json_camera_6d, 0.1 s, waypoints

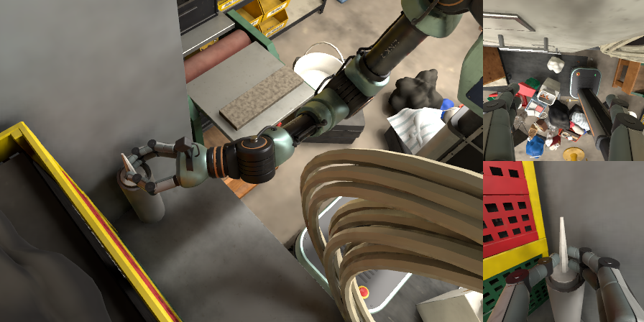R -205 16 679, -99 8 10, -3 -89 45, 9, tips 0 -13 146, 12 12 147, -12 13 147. L 535 302 402, -5 46 89, -67 -67 31, 126, tips 0 75 145, 12 -74 147, -12 -74 147. Camera 1675, 6 -46 -89
{"right": {"position": [-0.205, 0.016, 0.679], "rotation": [-0.122, -0.448, -0.886, -0.030, -0.891, 0.454], "gripper": 0.009, "thumb": [0.000, -0.013, 0.146], "index": [0.012, 0.012, 0.147], "middle": [-0.012, 0.013, 0.147]}, "left": {"position": [0.535, 0.302, 0.402], "rotation": [-0.739, 0.578, -0.346, -0.672, -0.673, 0.309], "gripper": 0.126, "thumb": [0.000, 0.075, 0.145], "index": [0.012, -0.074, 0.147], "middle": [-0.012, -0.074, 0.147]}}

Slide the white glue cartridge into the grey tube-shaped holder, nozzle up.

{"right": {"position": [-0.205, 0.015, 0.679], "rotation": [-0.120, -0.438, -0.891, -0.030, -0.895, 0.444], "gripper": 0.013, "thumb": [0.000, -0.016, 0.145], "index": [0.012, 0.016, 0.146], "middle": [-0.012, 0.017, 0.147]}, "left": {"position": [0.535, 0.302, 0.402], "rotation": [-0.740, 0.576, -0.347, -0.670, -0.675, 0.308], "gripper": 0.126, "thumb": [0.000, 0.075, 0.145], "index": [0.012, -0.074, 0.147], "middle": [-0.012, -0.074, 0.147]}}
